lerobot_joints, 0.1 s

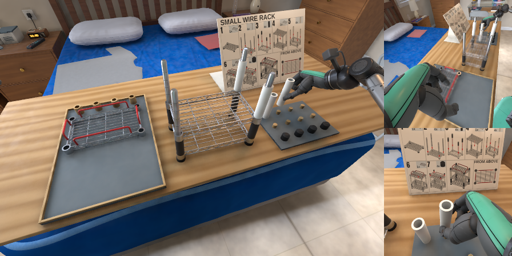R joints 61 33 -28 53 72 -59 6, 704 -270 287, 1 56 -83, 100 -2 0, 10, tips 15 29 124, 15 65 125, 7 44 65, -10 41 58, -21 40 53. L joints 14 69 35 94 108 -104 -5, 383 434 500, -20 -43 -88, -91 42 0, 27, tips 15 -17 124, 15 -76 125, 7 -44 74, -10 -40 66, -21 -40 59. Torso joints 232. Base. Head 6 39. Camera 145 8 682, 68 8 -73, 10 -100 -1
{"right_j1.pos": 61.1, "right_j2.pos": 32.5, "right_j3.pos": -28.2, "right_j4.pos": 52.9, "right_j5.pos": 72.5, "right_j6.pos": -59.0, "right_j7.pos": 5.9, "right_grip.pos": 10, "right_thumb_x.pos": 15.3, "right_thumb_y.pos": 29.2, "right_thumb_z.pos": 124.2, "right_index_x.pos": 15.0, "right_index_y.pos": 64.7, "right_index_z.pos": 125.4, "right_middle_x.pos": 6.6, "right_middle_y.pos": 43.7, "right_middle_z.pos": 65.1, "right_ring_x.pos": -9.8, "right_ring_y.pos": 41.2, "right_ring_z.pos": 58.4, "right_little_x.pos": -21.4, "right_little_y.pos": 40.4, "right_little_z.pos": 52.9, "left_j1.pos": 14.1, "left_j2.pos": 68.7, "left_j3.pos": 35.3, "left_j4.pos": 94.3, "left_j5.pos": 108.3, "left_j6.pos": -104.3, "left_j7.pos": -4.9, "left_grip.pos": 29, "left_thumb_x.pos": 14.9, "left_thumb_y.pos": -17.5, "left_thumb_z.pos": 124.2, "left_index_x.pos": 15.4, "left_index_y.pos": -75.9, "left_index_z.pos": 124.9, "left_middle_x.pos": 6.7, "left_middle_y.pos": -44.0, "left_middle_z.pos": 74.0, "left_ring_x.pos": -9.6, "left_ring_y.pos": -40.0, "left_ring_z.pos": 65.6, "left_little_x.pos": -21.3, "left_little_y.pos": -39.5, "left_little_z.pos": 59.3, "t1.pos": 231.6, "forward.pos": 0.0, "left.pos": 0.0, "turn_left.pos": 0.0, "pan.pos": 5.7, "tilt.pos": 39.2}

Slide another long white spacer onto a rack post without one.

{"right_j1.pos": 69.4, "right_j2.pos": 30.0, "right_j3.pos": -29.0, "right_j4.pos": 48.2, "right_j5.pos": 71.6, "right_j6.pos": -64.3, "right_j7.pos": 5.7, "right_grip.pos": 0, "right_thumb_x.pos": 16.1, "right_thumb_y.pos": 36.2, "right_thumb_z.pos": 122.4, "right_index_x.pos": 16.2, "right_index_y.pos": 59.6, "right_index_z.pos": 123.8, "right_middle_x.pos": 6.6, "right_middle_y.pos": 44.7, "right_middle_z.pos": 64.5, "right_ring_x.pos": -9.8, "right_ring_y.pos": 42.0, "right_ring_z.pos": 57.5, "right_little_x.pos": -21.2, "right_little_y.pos": 40.9, "right_little_z.pos": 52.5, "left_j1.pos": 14.1, "left_j2.pos": 68.7, "left_j3.pos": 35.3, "left_j4.pos": 94.2, "left_j5.pos": 108.3, "left_j6.pos": -104.3, "left_j7.pos": -5.0, "left_grip.pos": 29, "left_thumb_x.pos": 14.9, "left_thumb_y.pos": -17.3, "left_thumb_z.pos": 124.2, "left_index_x.pos": 15.5, "left_index_y.pos": -76.0, "left_index_z.pos": 124.9, "left_middle_x.pos": 6.7, "left_middle_y.pos": -44.0, "left_middle_z.pos": 74.1, "left_ring_x.pos": -9.6, "left_ring_y.pos": -40.1, "left_ring_z.pos": 65.6, "left_little_x.pos": -20.9, "left_little_y.pos": -39.6, "left_little_z.pos": 58.8, "t1.pos": 231.6, "forward.pos": 0.0, "left.pos": -0.1, "turn_left.pos": 0.0, "pan.pos": 5.6, "tilt.pos": 39.2}
